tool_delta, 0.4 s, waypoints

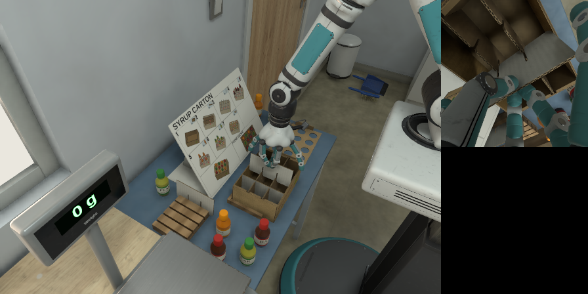R 173 727 700, -4 99 -12, -52 -12 -85, 0, tips 0 -6 145, 89 -29 145, 6 7 148, -5 7 148, -89 -29 145. Base. Camera 870, 1 69 73, 100 -1 0

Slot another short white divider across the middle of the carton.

R498496542500500501501t500513492i500500500m489486489r511485488l501500500 B500500500
